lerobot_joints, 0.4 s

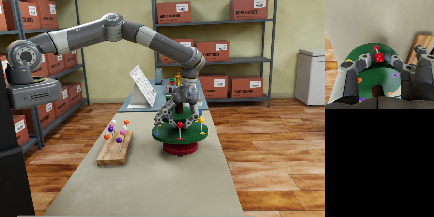R joints 10 73 -59 74 31 93 123, 520 -401 166, -14 16 -98, -72 66 21, 23, tips 0 -25 176, 30 100 174, 0 21 178, -30 101 173. Torso joints 859. Base. Camera -308 -1205 580, 65 71 -28, 73 -68 -4
{"j1.pos": 10.1, "j2.pos": 73.2, "j3.pos": -59.0, "j4.pos": 74.5, "j5.pos": 30.5, "j6.pos": 92.5, "j7.pos": 122.7, "grip.pos": 15, "thumb_x.pos": 0.0, "thumb_y.pos": -25.3, "thumb_z.pos": 175.7, "index_x.pos": 30.3, "index_y.pos": 100.3, "index_z.pos": 173.8, "middle_x.pos": 0.0, "middle_y.pos": 21.0, "middle_z.pos": 178.3, "ring_x.pos": -30.3, "ring_y.pos": 101.3, "ring_z.pos": 173.2, "t1.pos": 859.2, "forward.pos": 0.0, "left.pos": 0.0, "turn_left.pos": 0.0}

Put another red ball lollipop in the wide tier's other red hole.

{"j1.pos": 11.6, "j2.pos": 72.6, "j3.pos": -57.9, "j4.pos": 74.7, "j5.pos": 31.1, "j6.pos": 92.8, "j7.pos": 120.9, "grip.pos": 5, "thumb_x.pos": 0.0, "thumb_y.pos": -23.3, "thumb_z.pos": 175.2, "index_x.pos": 30.3, "index_y.pos": 100.2, "index_z.pos": 173.9, "middle_x.pos": 0.0, "middle_y.pos": 18.0, "middle_z.pos": 177.3, "ring_x.pos": -30.3, "ring_y.pos": 101.0, "ring_z.pos": 173.4, "t1.pos": 859.2, "forward.pos": -0.1, "left.pos": 0.0, "turn_left.pos": 0.0}
